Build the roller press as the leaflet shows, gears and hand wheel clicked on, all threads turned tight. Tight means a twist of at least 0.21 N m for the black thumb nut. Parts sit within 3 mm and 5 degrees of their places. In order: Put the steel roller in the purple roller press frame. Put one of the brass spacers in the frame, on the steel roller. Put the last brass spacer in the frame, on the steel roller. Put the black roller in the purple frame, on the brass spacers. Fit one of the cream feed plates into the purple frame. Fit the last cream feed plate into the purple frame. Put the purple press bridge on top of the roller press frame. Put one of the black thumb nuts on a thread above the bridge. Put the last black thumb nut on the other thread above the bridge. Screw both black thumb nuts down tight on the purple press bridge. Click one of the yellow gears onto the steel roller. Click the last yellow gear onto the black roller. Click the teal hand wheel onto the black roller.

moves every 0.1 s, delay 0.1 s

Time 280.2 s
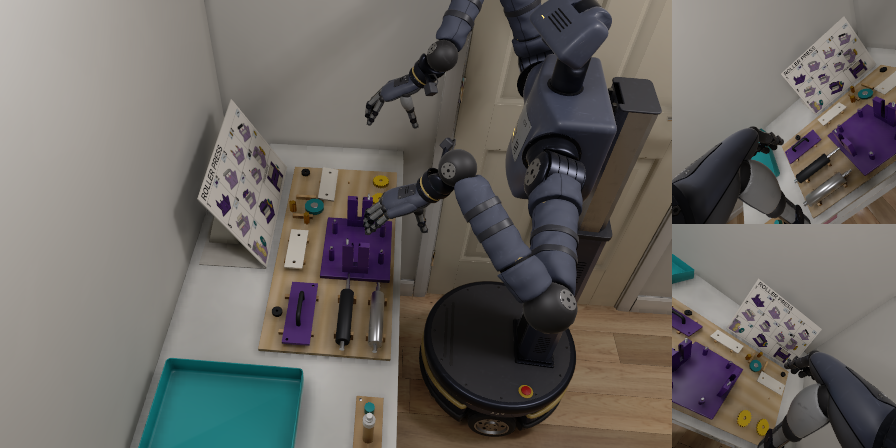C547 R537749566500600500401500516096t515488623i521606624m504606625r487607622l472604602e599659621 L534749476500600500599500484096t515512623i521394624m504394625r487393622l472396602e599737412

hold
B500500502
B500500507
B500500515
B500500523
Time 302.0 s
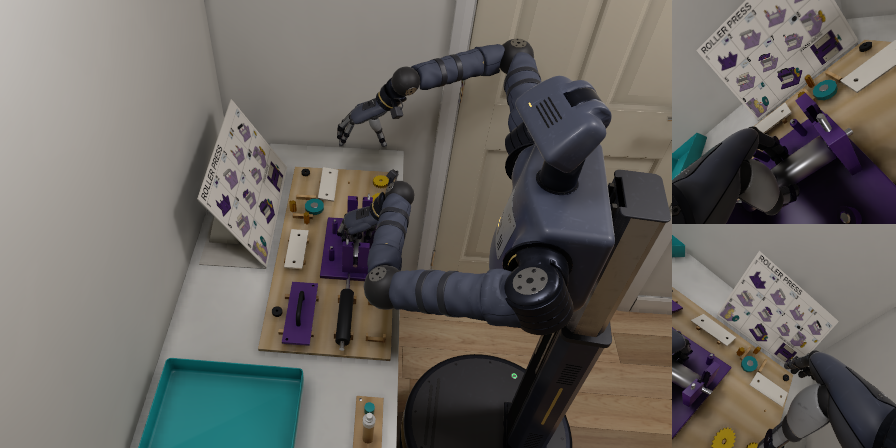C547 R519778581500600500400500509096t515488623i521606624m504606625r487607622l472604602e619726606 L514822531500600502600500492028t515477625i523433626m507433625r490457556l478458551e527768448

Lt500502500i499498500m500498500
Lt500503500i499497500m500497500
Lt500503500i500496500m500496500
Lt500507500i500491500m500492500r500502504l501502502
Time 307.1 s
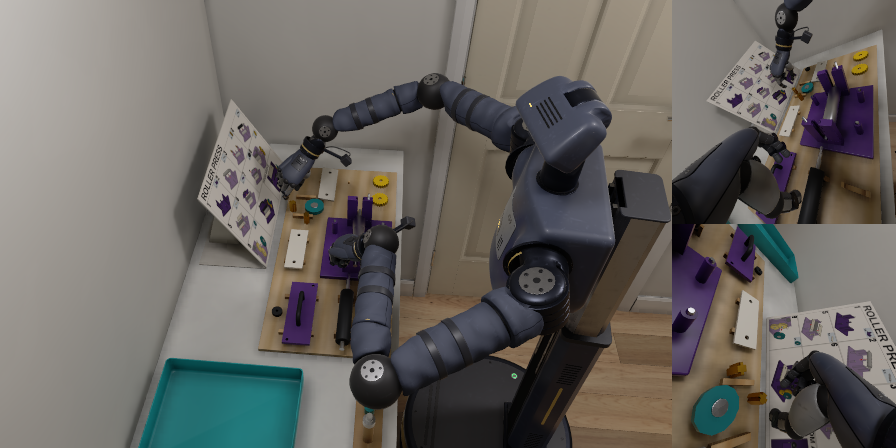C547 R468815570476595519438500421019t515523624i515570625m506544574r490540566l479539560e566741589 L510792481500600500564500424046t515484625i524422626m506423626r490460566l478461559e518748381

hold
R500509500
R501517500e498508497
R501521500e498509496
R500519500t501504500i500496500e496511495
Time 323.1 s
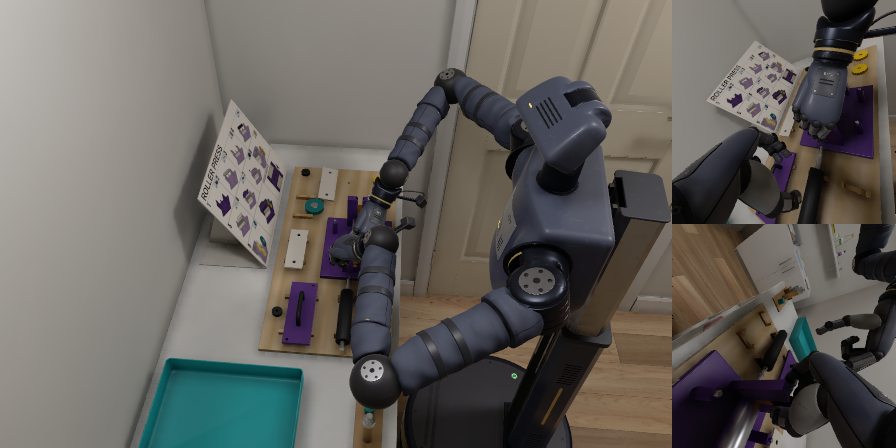C547 R514808509450587501492497400015t515526624i515568626m506543572r490540565l479539560e578742596 L510792481500600500565500424047t515484625i524422626m506423626r490460566l478461559e518748381

R500478500m500500502 L496515491500488500500
R500472500 L495521488500480500500
R499470504500500499500e503479503 L494524486500473501500
R497474522500500495500e512476507 L494525486500469500500
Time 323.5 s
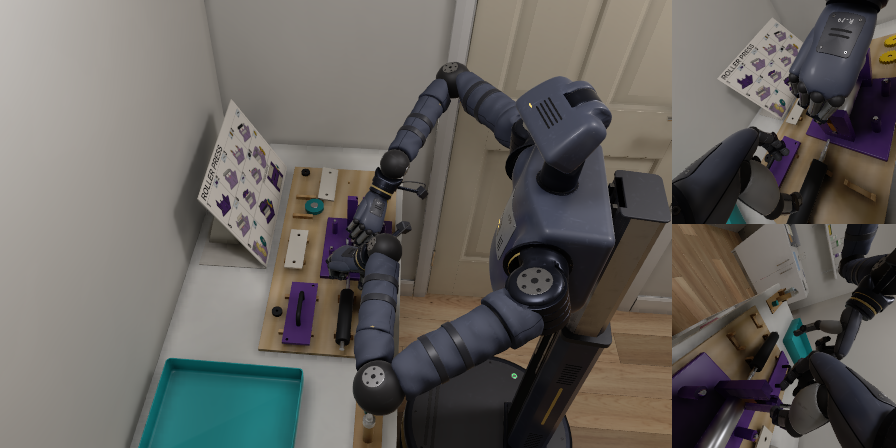C547 R513800509450587501492497400015t515526624i515568626m506543573r490540565l479539560e579738597 L508798477500600500577500437053t515487625i524419626m506419626r490460566l478461559e520753381

R493481543500500491500 L494526488500469500500
R490489556500500488500 L495526491500472500500
R489494561499500486500 L496524493500477501500e503517513
R489497561499500485500 L498520495499485501500e502512509
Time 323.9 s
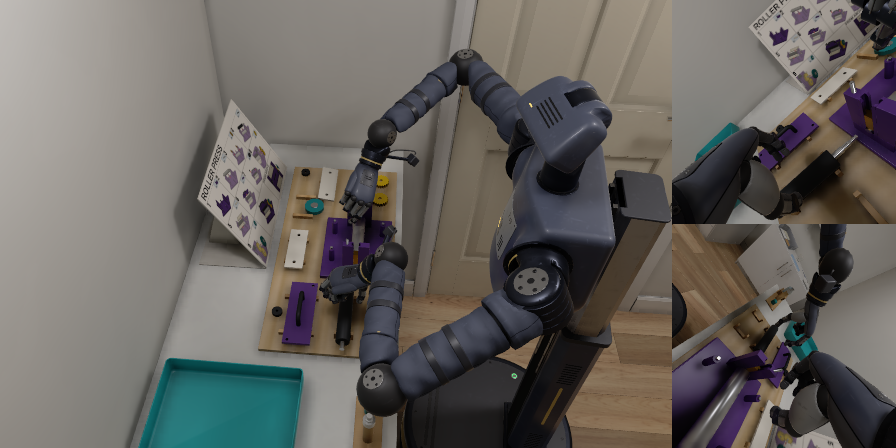C547 R510791529463593502491498400015t515526624i515568626m506543574r490540566l479539560e586731601 L506810472500600501598500481053t515487625i524419626m506419626r490460566l478461559e522762385

R489499560499500484500 L499515497499493500500e502508505
R489501560499500484500 L500509499e501504502
R488501561500500484500 L500504500
R489502562500500486500 L500502501500500500500
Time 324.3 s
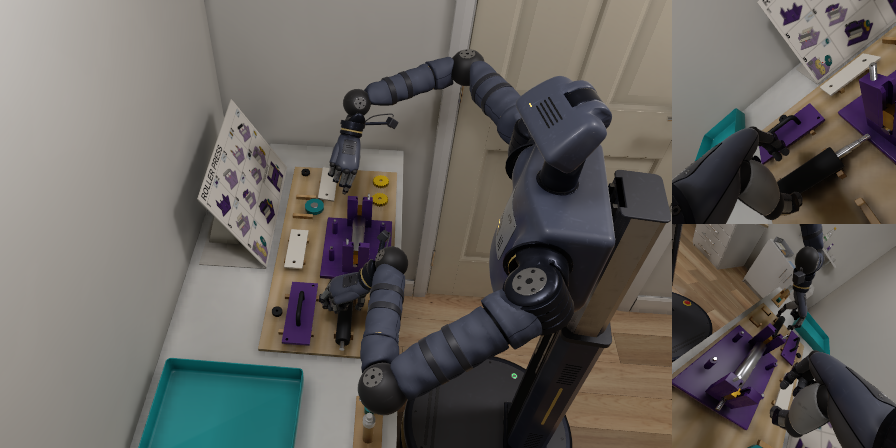C547 R506791556486599500490498400015t515526624i515568626m506543574r490540566l479539560e587731601 L505816470500600500600500491053t515487625i524419626m506419626r490460566l478461559e522766387

R490503559500500489500
R492503548501500493500e480499492
R494502535
R497500519
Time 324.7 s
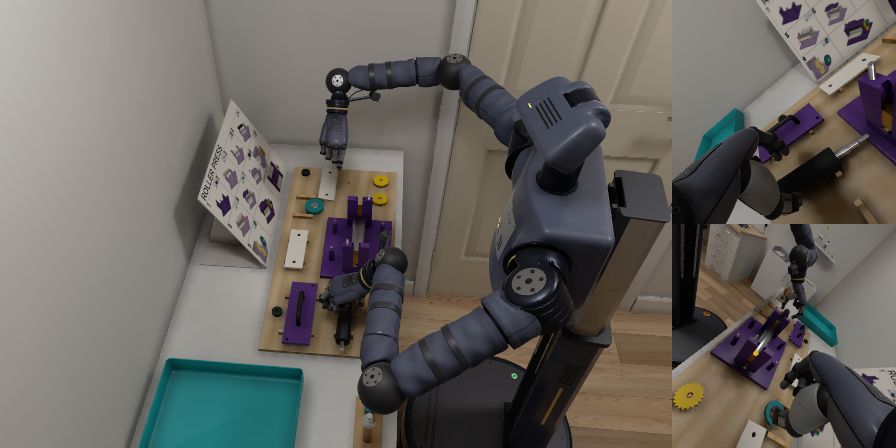C547 R503792579499600499490499400015t515526624i515568626m506543574r490540566l479539560e579732598 L505817471500600500600500491053t515487625i524419626m506419626r490460566l478461559e522767388

L500499499
R500501500
hold
L500502500
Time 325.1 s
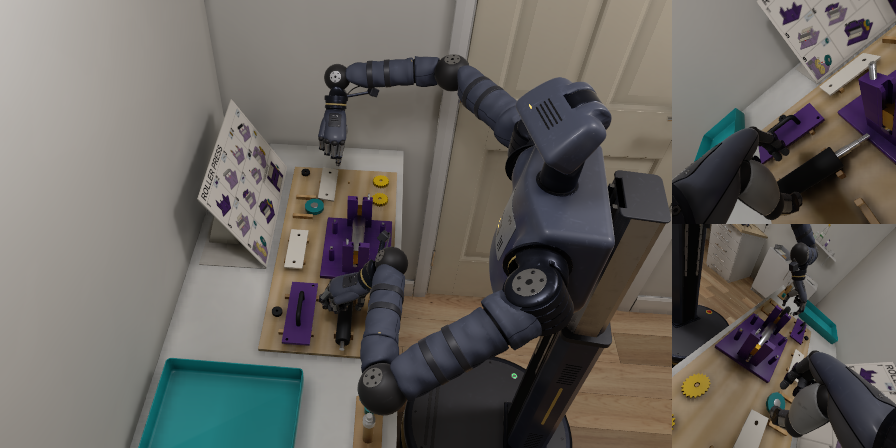C547 R502792582499600500490500400015t515526624i515568626m506543574r490540566l479539560e577732597 L505816471500600500600500491053t515487625i524419626m506419626r490460566l478461559e522767387

L500509500
L501516499
L501520499
L500520500t500495500i500504500m500505500e504505500
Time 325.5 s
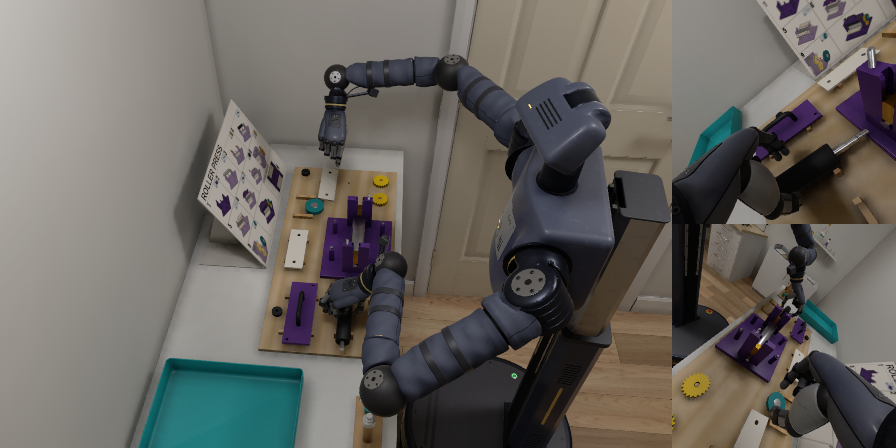C547 R502792582499600500490500400015t515526624i515568626m506543574r490540566l479539560e577732597 L505821470500600500600500491053t515487625i524419626m506419626r490460566l478461559e523768387

L500516500t500494500i500505500m500506500
L500511500m500506499
L500506500t500495499i500506499m500506499
Lt500496500i500506500m500506500
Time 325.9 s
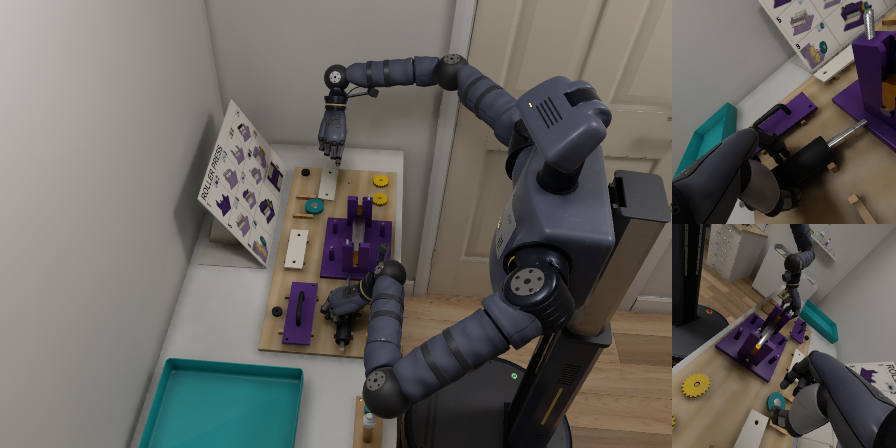C547 R502792582500600500490500400015t515526624i515568626m506543574r490540566l479539560e577732597 L505828471500600500600500491042t515482625i524423626m506425625r490460566l478461559e525771387

Lt500496500i500505500m500505500
Lt500497500i500505500m500505500
Lt500501500i500506500m500506500
Lt500501500i500506500m500501500
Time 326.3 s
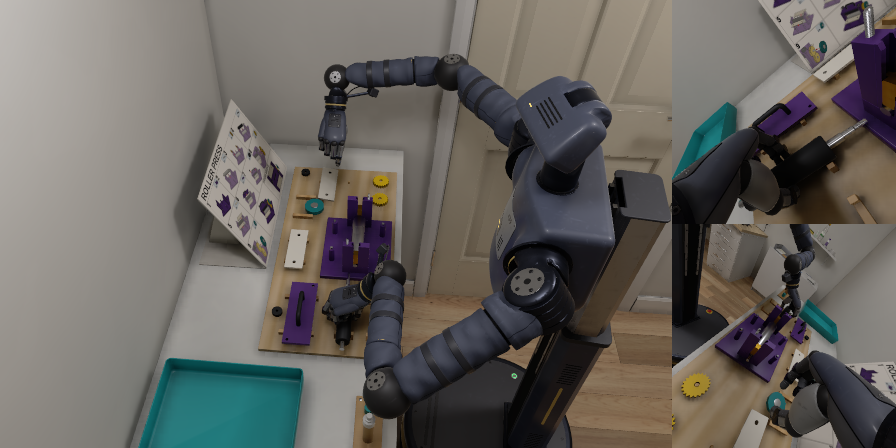C547 R502792582500600500490500400015t515526624i515568626m506543574r490540566l479539560e577732597 L505828471500600500600500491033t515478625i524430626m506431626r490460566l478461559e525771388

Lt500493499i500502500m500503499
Lt502477495i499506498m499508497r500500498l501500498
L501498500t503465489i498513496m499514494r500500497
L500490500t504464486i498516494m499517492r500500497l501500497
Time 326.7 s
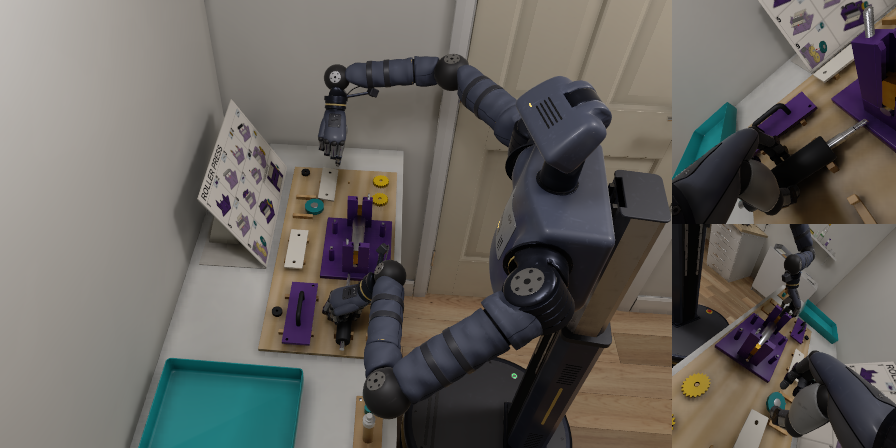C547 R502792582499600500490500400015t515526624i515568626m506543574r490540566l479539560e577732597 L505828471500600500600500491029t515477624i524432626m506432626r490460565l479461558e525771387

L500479500t503464486i498519494m499519492r500500497
L500468500r500500497l500500498
L501460501m500519492r500500497l500500498e491483501
L501449502r500500497l500500498e488478504
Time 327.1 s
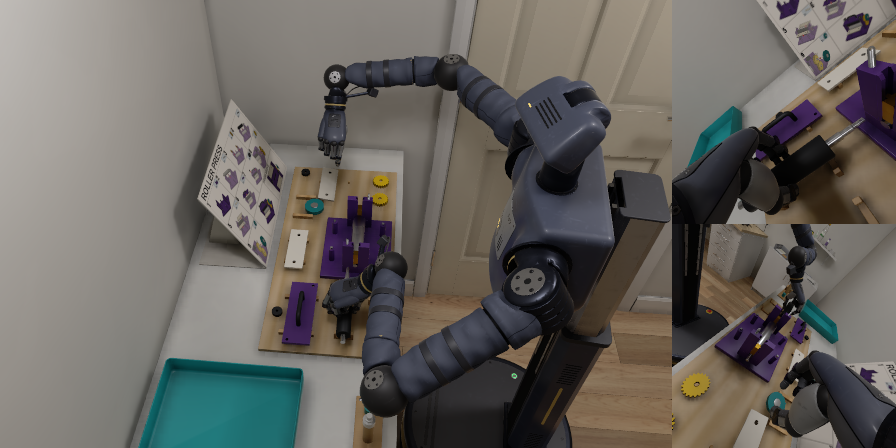C547 R502792582500600500490500400015t515526624i515568626m506543574r490540566l479539560e577732597 L505818471500600500600500491028t515476624i524432626m505432625r490460561l479460555e524768387

L501441505e486476509
L502440512r500499497l500499498e484475518
L503442520e482472526
L505448532e480461539
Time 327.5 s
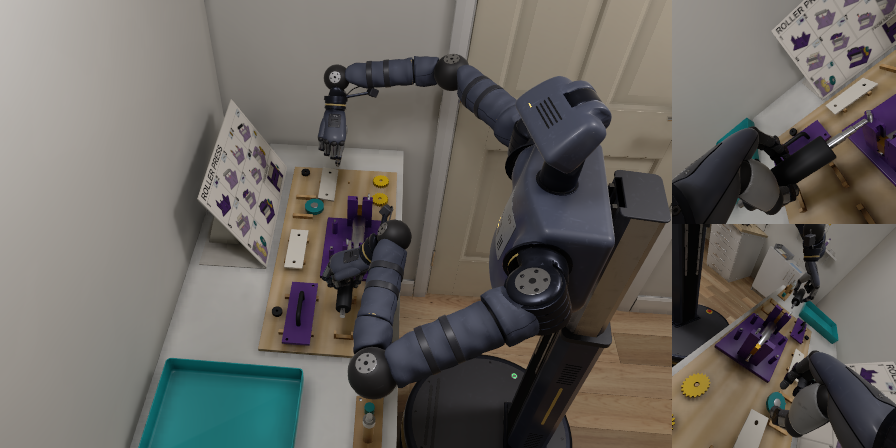C547 R502792582500600500490500400015t515526624i515568626m506543574r490540566l479539560e577732597 L506797473500600500600500491028t515476624i524432626m507432625r491460559l479460553e518758391

L507457543r499499499l500499499e480446546
L509470552500500500500e487440554
L509480557e495445557
Re500500501 L509490559501500500500r500499499l500499499e503467558
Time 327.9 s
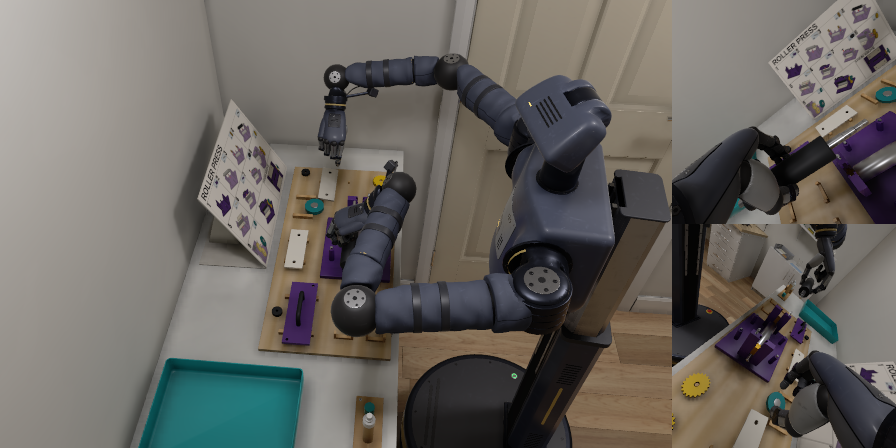C547 R502792582500600500490500400015t515526624i515568626m506543574r490540566l479539560e577731597 L509778494500600500600500491028t515476624i524433626m507432625r490459557l478459552e510737411

L510497559e509491558
Re499503500 L509506559e513502556
L508515555e516507552
L507528542e515521538
